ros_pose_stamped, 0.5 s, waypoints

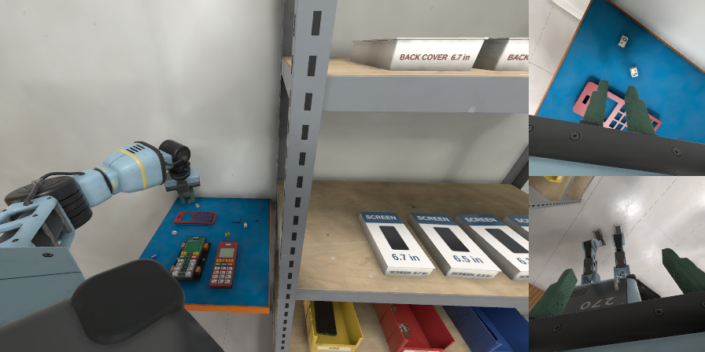R 264 -141 358, 0 0 -100, 0 -100 0, 110. L 462 677 62, 11 15 -98, 83 -56 1, 23. Base. Head 39 32. Camera 150 56 549, 66 54 -52, 63 -78 0
right_pose: {position: {x: 0.2636, y: -0.1409, z: 0.3575}, orientation: {x: 1.000, y: 0.000, z: -0.002, w: 0.002}}
right_gripper: {position: 0.1100}
left_pose: {position: {x: 0.4619, y: 0.6770, z: 0.0617}, orientation: {x: -0.878, y: -0.470, z: -0.084, w: 0.040}}
left_gripper: {position: 0.0232}
base: {forward: 0.0000, left: 0.0000, turn_left: 0.000}
head: {pan: 0.681, tilt: 0.550}

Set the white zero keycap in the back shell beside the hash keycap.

right_pose: {position: {x: 0.2636, y: -0.1406, z: 0.3576}, orientation: {x: 1.000, y: 0.000, z: 0.000, w: 0.000}}
left_pose: {position: {x: 0.4951, y: 0.7298, z: 0.0337}, orientation: {x: -0.920, y: -0.344, z: -0.178, w: 0.063}}
base: {forward: -0.0001, left: 0.0002, turn_left: 0.000}
